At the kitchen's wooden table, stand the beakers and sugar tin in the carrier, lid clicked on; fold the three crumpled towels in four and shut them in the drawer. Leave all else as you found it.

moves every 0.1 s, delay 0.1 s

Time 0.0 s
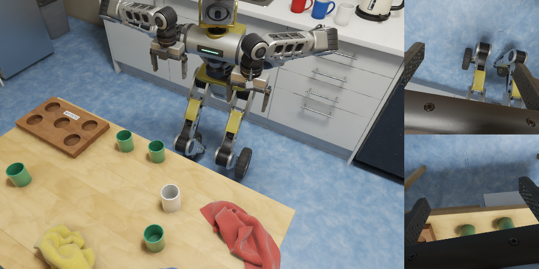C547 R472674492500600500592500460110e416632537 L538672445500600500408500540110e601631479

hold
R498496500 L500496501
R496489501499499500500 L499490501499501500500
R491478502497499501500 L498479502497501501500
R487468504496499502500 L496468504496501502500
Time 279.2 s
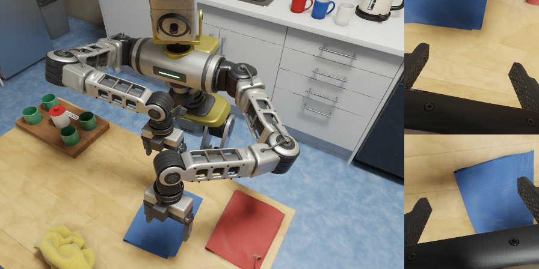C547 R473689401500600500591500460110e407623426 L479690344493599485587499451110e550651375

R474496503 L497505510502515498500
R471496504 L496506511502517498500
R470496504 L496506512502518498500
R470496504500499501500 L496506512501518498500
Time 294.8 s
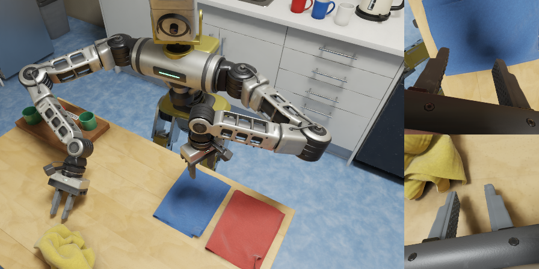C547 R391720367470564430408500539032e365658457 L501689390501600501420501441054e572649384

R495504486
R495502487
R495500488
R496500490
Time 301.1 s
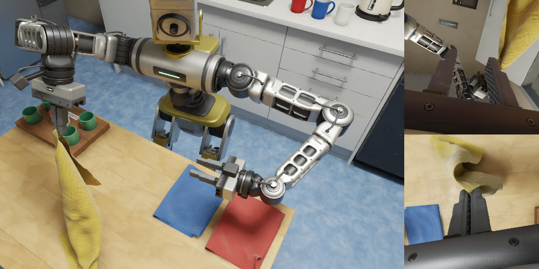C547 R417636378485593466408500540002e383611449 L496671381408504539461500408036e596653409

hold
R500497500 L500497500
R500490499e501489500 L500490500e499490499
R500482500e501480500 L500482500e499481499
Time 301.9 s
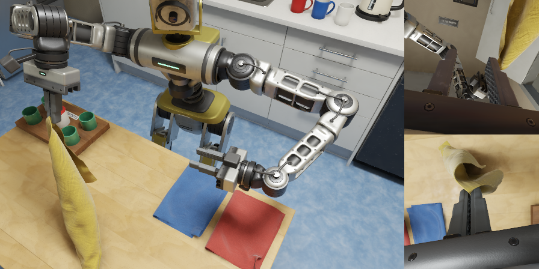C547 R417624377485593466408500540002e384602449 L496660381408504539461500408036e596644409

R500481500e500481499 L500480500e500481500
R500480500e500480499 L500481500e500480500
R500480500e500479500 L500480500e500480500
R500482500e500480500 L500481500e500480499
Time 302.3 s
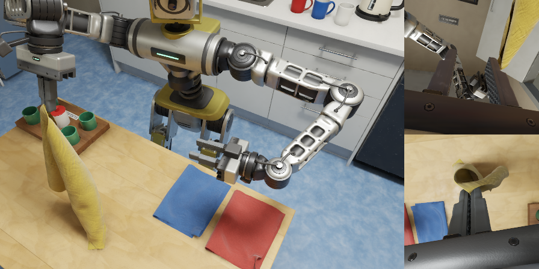C547 R417616377485593466408500540002e384593449 L496651381408504539461500408036e596635410

R500486500e498483500 L500486500e499481499
R500493500e498490500 Le499489499
hold
L500500500
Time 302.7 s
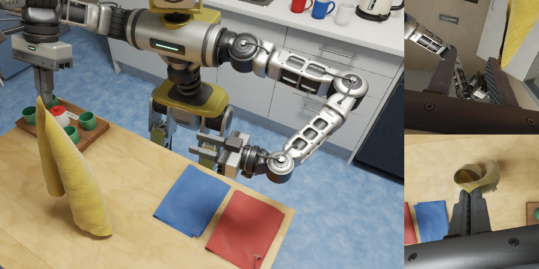C547 R417611377485593466408500540002e383586449 L496647381408504539461500408036e596628409

hold
hold
hold
hold
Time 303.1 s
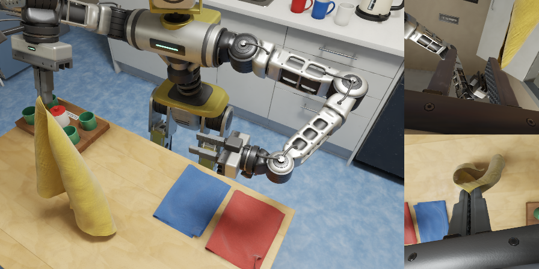C547 R417611377485593466408500540002e383586449 L496646381408504539461500408036e596628409

hold
hold
hold
hold
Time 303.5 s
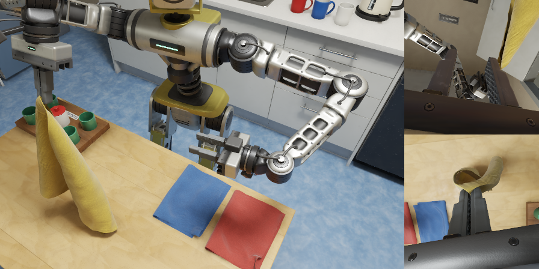C547 R417611377485593466408500540002e383586449 L496646381408504539461500408036e596628409

hold
hold
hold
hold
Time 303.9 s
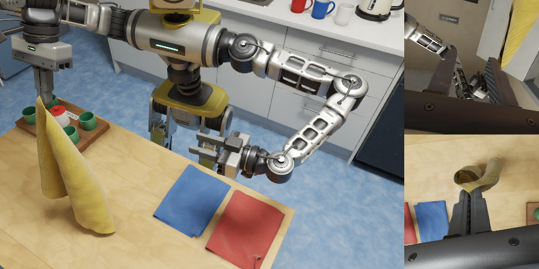C547 R417611377485593466408500540002e383586449 L496646381408504539461500408036e596628409

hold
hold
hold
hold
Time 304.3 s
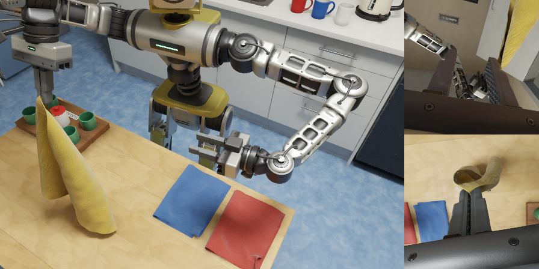C547 R417611377485593466408500540002e383586449 L496646381408504539461500408036e596628409

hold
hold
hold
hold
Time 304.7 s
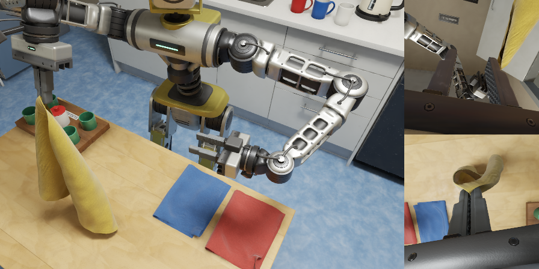C547 R417611377485593466408500540002e383586449 L496646381408504539461500408036e596628409

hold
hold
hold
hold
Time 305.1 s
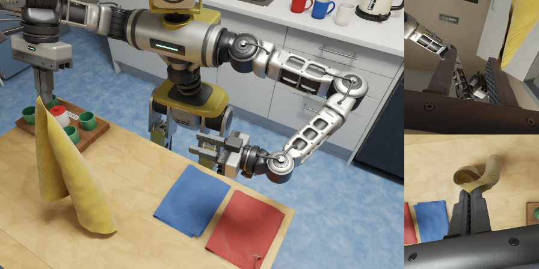C547 R417611377485593466408500540002e383586449 L496646381408504539461500408036e596628409

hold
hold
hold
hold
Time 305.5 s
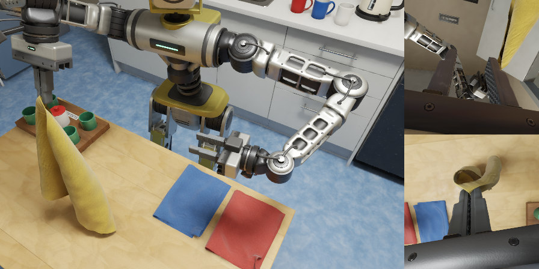C547 R417611377485593466408500540002e383586449 L496646381408504539461500408036e596628409

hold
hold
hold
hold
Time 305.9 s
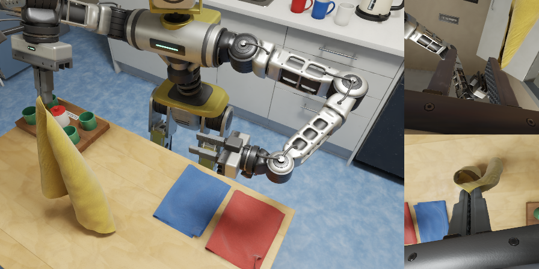C547 R417611377485593466408500540002e383586449 L496646381408504539461500408036e596628409

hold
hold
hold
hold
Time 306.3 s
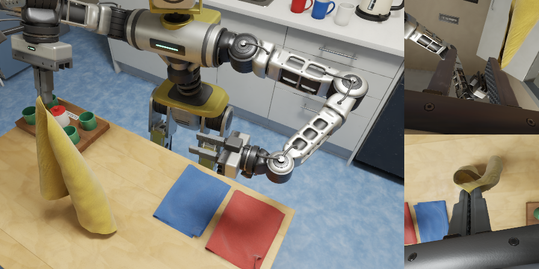C547 R417611377485593466408500540002e383586449 L496646381408504539461500408036e596628409

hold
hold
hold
R500499501500501500500
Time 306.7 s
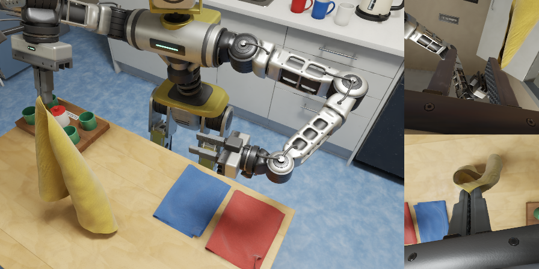C547 R417611377485593466408500540002e383586449 L496646381408504539461500408036e596628409

R501498501501502500500
R502496501501504500500
R502495502501506499500
R503493503501509498500
